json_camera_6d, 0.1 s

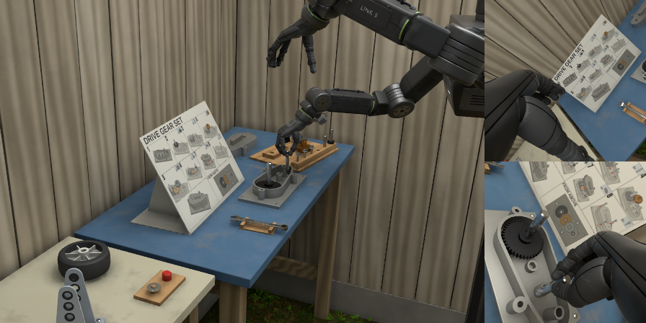R 149 -28 1892, -2 93 37, -98 5 -18, 3, tips 13 31 103, 20 44 105, 5 49 105, -8 35 47, -18 34 43. L 121 -221 1326, -2 93 37, 79 24 -56, 81, tips 13 10 103, 18 -89 104, 3 -90 105, -11 -90 102, -24 -88 86. Base. Camera 782, 2 -93 -37
{"right": {"position": [0.149, -0.028, 1.892], "rotation": [0.184, 0.365, -0.913, -0.983, 0.049, -0.178], "gripper": 0.003, "thumb": [0.013, 0.031, 0.103], "index": [0.020, 0.044, 0.105], "middle": [0.005, 0.049, 0.105], "ring": [-0.008, 0.035, 0.047], "little": [-0.018, 0.034, 0.043]}, "left": {"position": [0.121, -0.221, 1.326], "rotation": [0.613, -0.279, 0.739, 0.790, 0.244, -0.563], "gripper": 0.081, "thumb": [0.013, 0.010, 0.103], "index": [0.018, -0.089, 0.104], "middle": [0.003, -0.090, 0.105], "ring": [-0.011, -0.090, 0.102], "little": [-0.024, -0.088, 0.086]}, "base": [0.000, 0.000, 0.000]}

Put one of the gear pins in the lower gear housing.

{"right": {"position": [0.114, -0.010, 1.868], "rotation": [0.184, 0.367, -0.912, -0.983, 0.043, -0.181], "gripper": 0.000, "thumb": [0.014, 0.039, 0.101], "index": [0.019, 0.040, 0.103], "middle": [0.005, 0.042, 0.102], "ring": [-0.008, 0.035, 0.048], "little": [-0.018, 0.034, 0.044]}, "left": {"position": [0.121, -0.221, 1.326], "rotation": [0.613, -0.280, 0.739, 0.789, 0.244, -0.563], "gripper": 0.081, "thumb": [0.013, 0.010, 0.103], "index": [0.018, -0.089, 0.104], "middle": [0.003, -0.090, 0.105], "ring": [-0.011, -0.090, 0.102], "little": [-0.024, -0.088, 0.086]}, "base": [0.000, 0.000, 0.000]}
